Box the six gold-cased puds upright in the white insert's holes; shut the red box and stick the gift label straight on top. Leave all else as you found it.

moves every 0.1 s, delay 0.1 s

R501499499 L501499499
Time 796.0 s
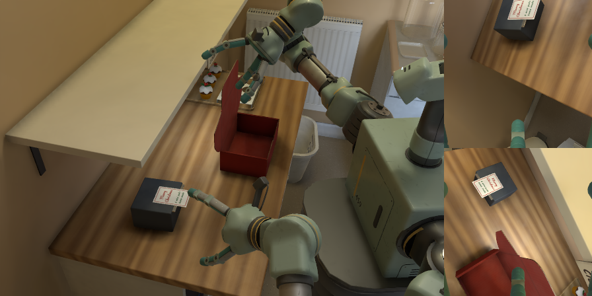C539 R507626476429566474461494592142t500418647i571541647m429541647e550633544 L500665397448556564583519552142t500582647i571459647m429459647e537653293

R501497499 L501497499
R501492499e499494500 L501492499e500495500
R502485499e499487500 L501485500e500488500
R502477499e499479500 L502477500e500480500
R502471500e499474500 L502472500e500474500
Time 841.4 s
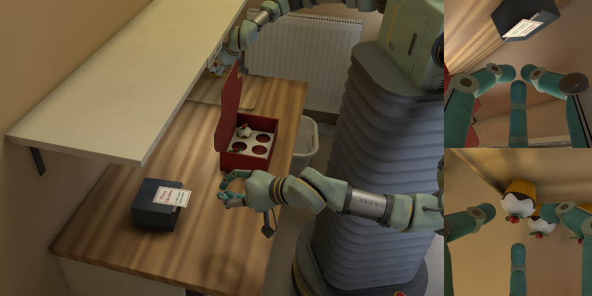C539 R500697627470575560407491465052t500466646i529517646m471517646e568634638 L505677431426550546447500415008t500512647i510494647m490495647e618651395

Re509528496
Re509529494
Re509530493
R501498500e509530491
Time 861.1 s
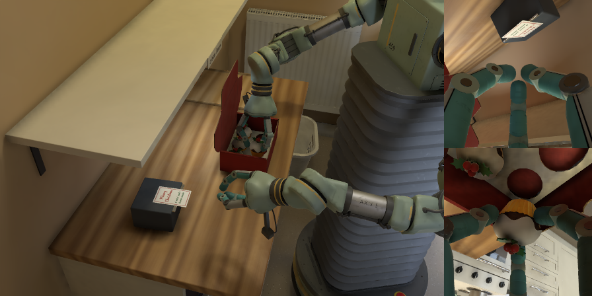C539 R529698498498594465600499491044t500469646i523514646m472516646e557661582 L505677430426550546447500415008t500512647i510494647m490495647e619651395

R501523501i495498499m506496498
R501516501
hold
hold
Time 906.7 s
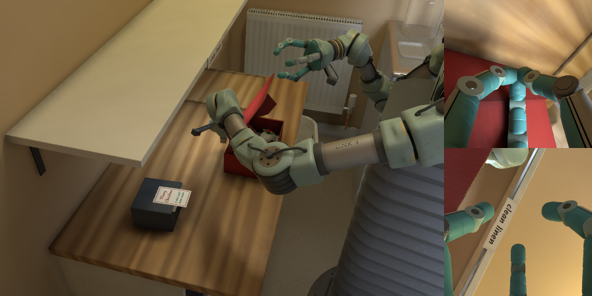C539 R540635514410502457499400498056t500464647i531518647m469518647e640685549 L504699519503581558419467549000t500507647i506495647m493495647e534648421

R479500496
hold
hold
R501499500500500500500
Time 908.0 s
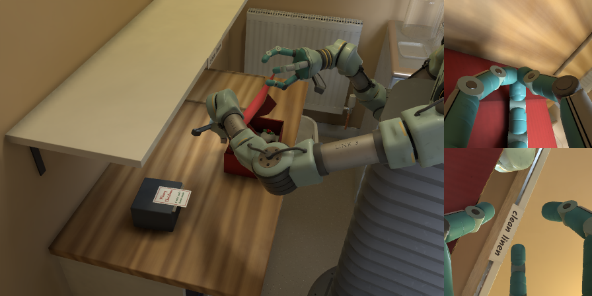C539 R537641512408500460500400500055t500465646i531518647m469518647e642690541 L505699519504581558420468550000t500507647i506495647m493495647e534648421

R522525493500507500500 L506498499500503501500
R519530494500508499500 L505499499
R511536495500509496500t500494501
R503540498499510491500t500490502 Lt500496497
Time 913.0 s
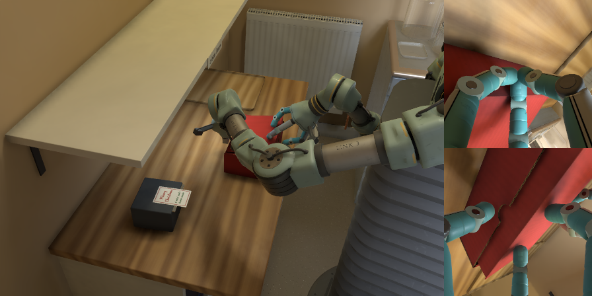C539 R545693508438577517426436521059t500464647i531523646m469523646e632694513 L507699518504581558421467552000t500508646i506495647m493497646e534648420

Rm500494501
Ri499492500m499494501 L501499500
Ri499493499m499495500
Ri499493499m499495500 Lt500497498
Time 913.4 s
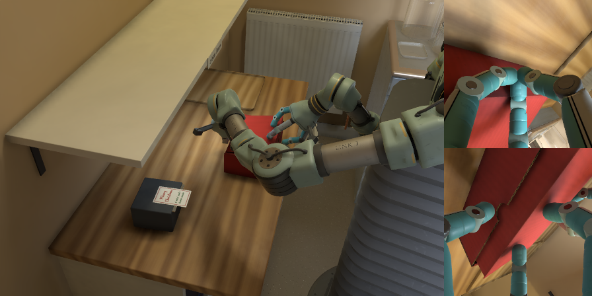C539 R545692509438577517426436521056t500464647i531519647m469519647e631694512 L506699519505581558421467552000t500507646i506495647m493496646e534648420

hold
Ri499493499e497497512
Re494494528
Rm499495499e491490543
Re489486551
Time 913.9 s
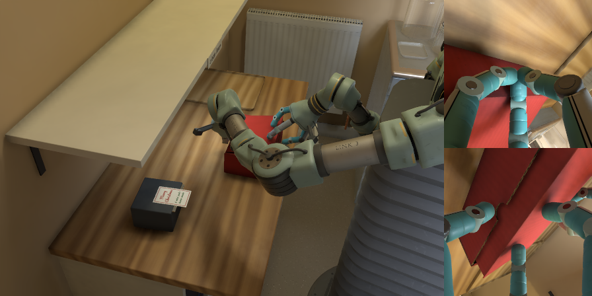C539 R545692509438577518426436521056t500464647i531518647m469518647e630693518 L506699518505581558421467552000t500507646i506495647m493496646e534648420

Rm499495499e487481553
Ri500494499e486477553
Re484473553 Lm504500498
Ri500494499e483469551
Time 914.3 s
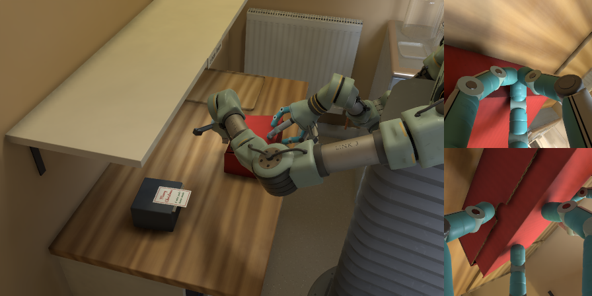C539 R544692509438577518426436521055t500464647i531518647m469517646e626686534 L506699518505581558421467552000t500507646i506495647m493496646e534648420

Re481465549
Rm499496500e480462547
Re479458544
Rm499497500e478456540
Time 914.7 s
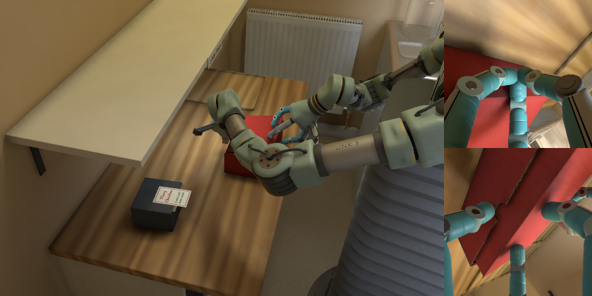C539 R544692509438577518426436521055t500464647i531517646m469517646e620675549 L506699519505581558421467552000t500507646i506495647m493496646e534648420

Re477453536
R503499501e480459528
R503494501i500495500
R501487500499499498500
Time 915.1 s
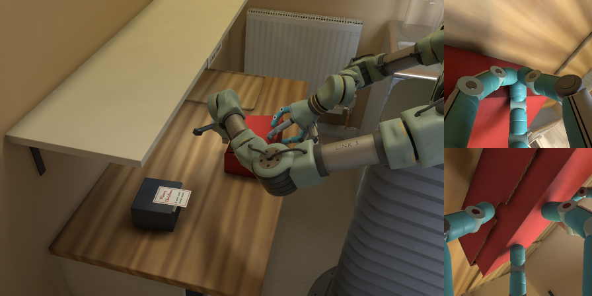C539 R544692509438577518426436521055t500464647i532517646m469517646e613663558 L506699519505581558421467552000t500507646i506495647m493496646e534648420

R498479500499499497500
R494479501i499501500m501502500
R491487501i500504500m501503500
R489496502i500505500
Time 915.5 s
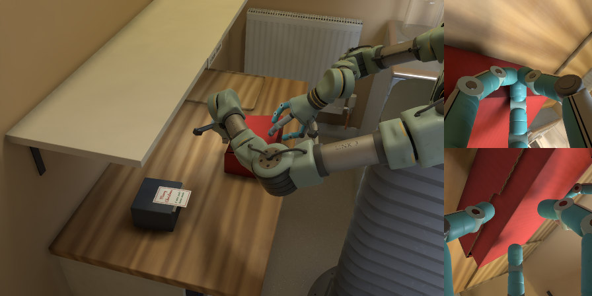C539 R543687509440578517424438521054t500464647i531514646m468516646e610658559 L506699519505581558421467552000t500507646i506495647m493496646e534648420

R489500502m500502500
R491498503
R495494502
R496488502
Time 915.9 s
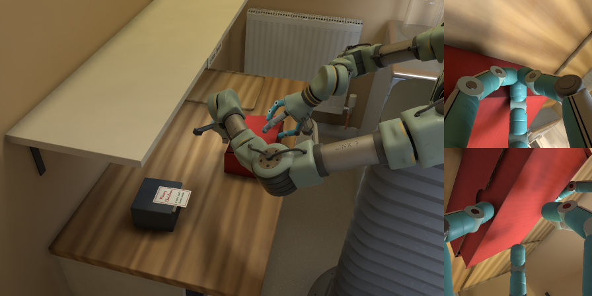C539 R540687510441579516424438521057t500462647i531518646m469518646e609657559 L506699519504581558421467552000t500507646i506495647m493497646e534648420

R496483502
R494478502t500503499
R493476502t500504499
R492476503
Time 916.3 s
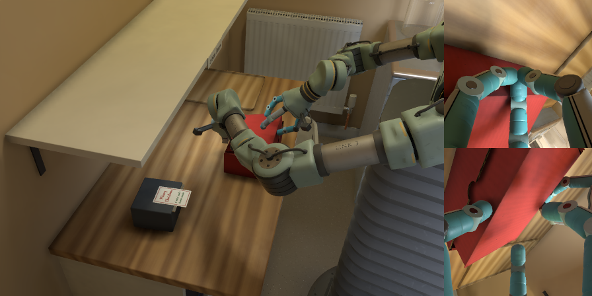C539 R538682510441579516424439521057t500462647i531518646m469518646e606654559 L506699519504581558421467552000t500507646i506495647m493497646e534648420

R491476503t500504499e489478504 Lm504499499
R490477503e489476505
R489477504
R493480503t500503500
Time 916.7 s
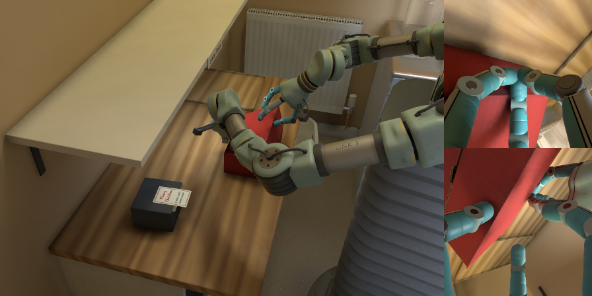C539 R536674511441579516424439521056t500464646i531518646m469518646e603646560 L506699519504581558421467552000t500507646i506495647m493497646e534648420

R498484501
R502487500
R504487499
R504484499
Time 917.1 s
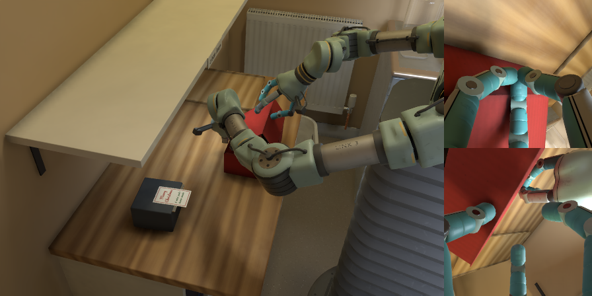C539 R534670511441579516424439521055t500466646i531518646m469518646e601642561 L506699519505581558421467552000t500508646i506495647m493497646e534648420

R503480499
R503475499t500498500
R503471499
R503474499
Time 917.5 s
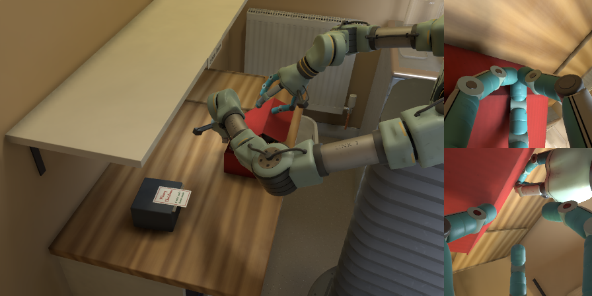C539 R535664511440579516424438521055t500466646i531518646m469518646e599636562 L506699519505581558421467552000t500508646i506495647m493497646e534648420

hold
hold
R502497500
hold
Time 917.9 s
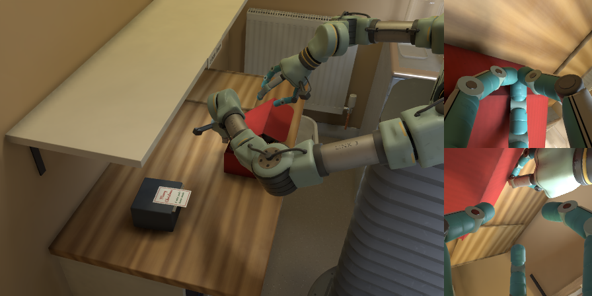C539 R535658511440579516424438521056t500464646i531518646m469518646e598632562 L506699519505581558421467552000t500508646i506495647m493497646e534648420

hold
R506496499 L495496492501498500500
R512493497 L488493483502496498500
R523491494501500502500 L478487468505492496500
R533494491502500505500e502491505 L473482458507488494500
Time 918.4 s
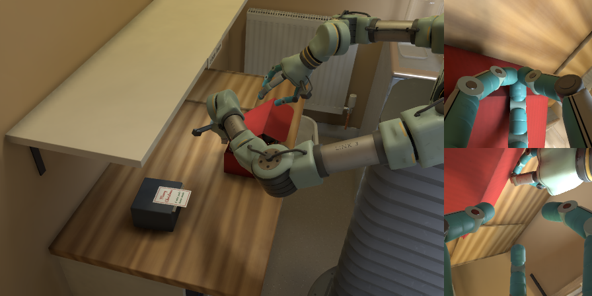C539 R537658511440579516424438521056t500464646i531518646m469518646e598630563 L504698516504580559420467550000t500507646i506495647m493496646e533648416

R543511490504500510500e508511506 L474480451509485493500
R547530491505500516500 L480480451510483492500
R545545493505500518500 L485482452510482491500
R538550495504500518500 L487482453511481491500m503500498
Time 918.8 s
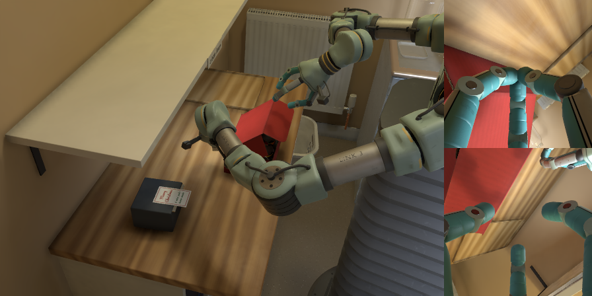C539 R549662508431570520432429518056t500464646i531518646m469518646e601636564 L496692501500574567410470532000t500507646i506495647m493496646e534648399

R521547498503500513500e526549499 L488483454511481491500
R503541502e518526503 L488483455511481491500
R486527505e506500506 L489482458511482491500t500496499
R477514507e499487507 L489482462511482490500
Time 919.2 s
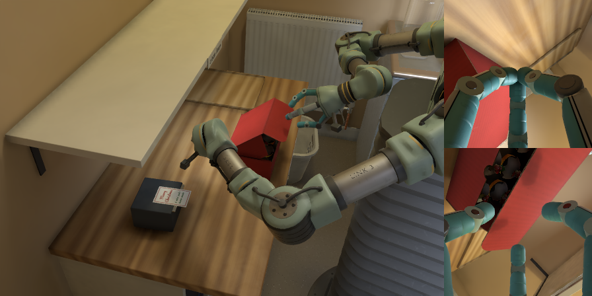C539 R555677508422559522443419516056t500464646i531518646m469518646e608649564 L491686486491566575403477509000t500507646i506495647m493495646e537648382

R474501508e494479506 L490481469511482490500
R476493508e493477506 L490479474511481491500t500497498
R482481506e491476504 L491479478511481491500m504501498
R489470504e491476504 L492479480511482491500
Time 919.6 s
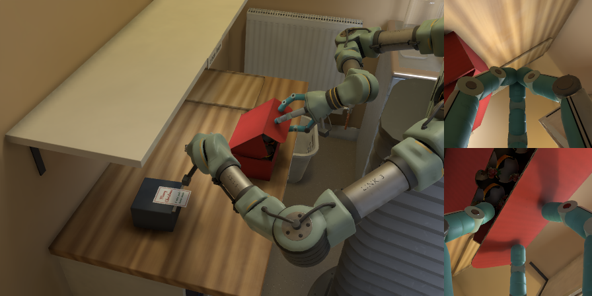C539 R547678510422559522443419515056t500464646i531518646m469518646e606643566 L487680476482557580402488486000t500506646i506495647m492495646e541646371

R492462503e490473503 L493481483509485492500
R492459503e490471503 L495485486507488494500
R489460504e491471503 L497490492
R486462505e492471503 L500494496502496499500
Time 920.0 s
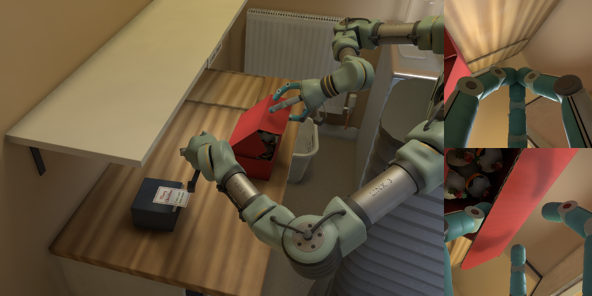C539 R543667511422559522443419515056t500464646i531518646m469518646e603634567 L484675470473551581405499469000t500506646i506495647m493495646e544644366

R481464506e493471503
R478466507
R475469508 L502499500500500500500
R473472508t500500501
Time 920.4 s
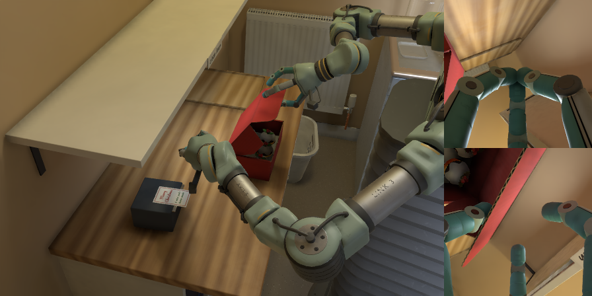C539 R536656513422559522443419515056t500464646i531518646m469518646e601625568 L484674470471550581406500467000t500506646i506495647m493495646e544644365

R470474509
R469477509
R468480510
R469483510
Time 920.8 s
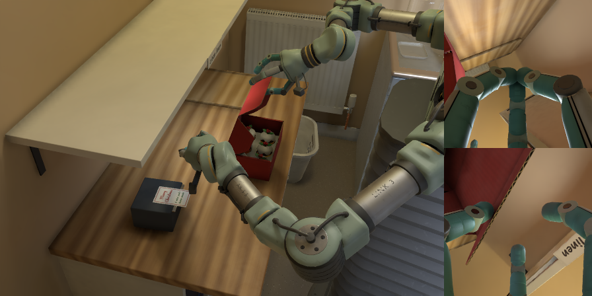C539 R526649516422559522443419515056t500463647i531518646m469518646e599620567 L484674469471550581406500467000t500506646i506495647m493495646e544644365

R471486509 Li495504498
R478489507t500501499 L502498501
R495491502
R514493497 Li495503497
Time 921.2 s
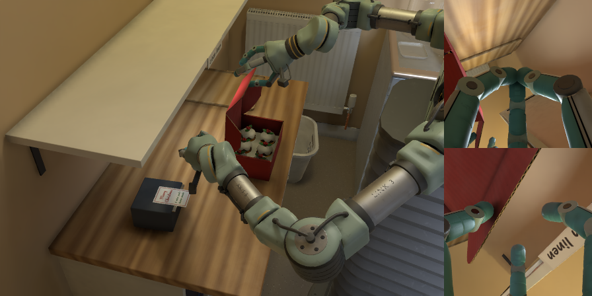C539 R516645519422559522443419515056t500463647i531518646m469518646e598618566 L484674469471550581406500467000t500507646i506495647m493495646e544644365

R528495493
R534496492
R530496493
R524496494
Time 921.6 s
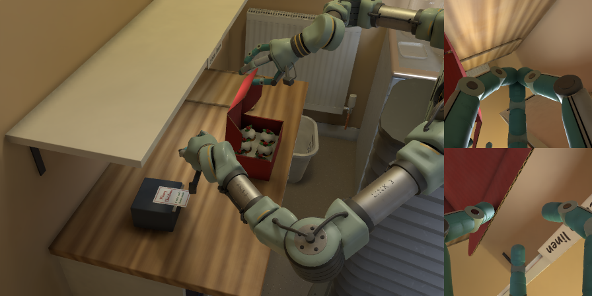C539 R524643517422559521443419515056t500464646i531518646m469518646e599617567 L484674469471550581406500467000t500507646i506495647m493495646e544644365

R515498496
hold
hold
hold
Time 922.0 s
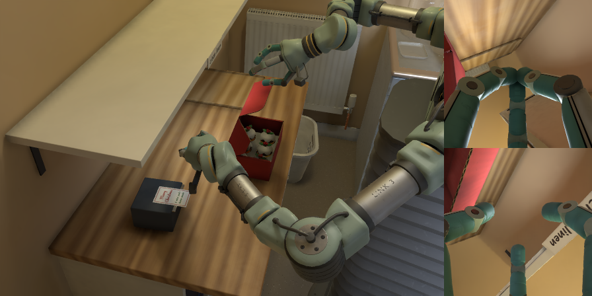C539 R528643515422559522443419515056t500464646i531518646m469518646e599616568 L484674469471550581406500467000t500507646i506495647m493495646e544644365

hold
R514500500500499502500
R528502500501497504500
R547507500501494507500
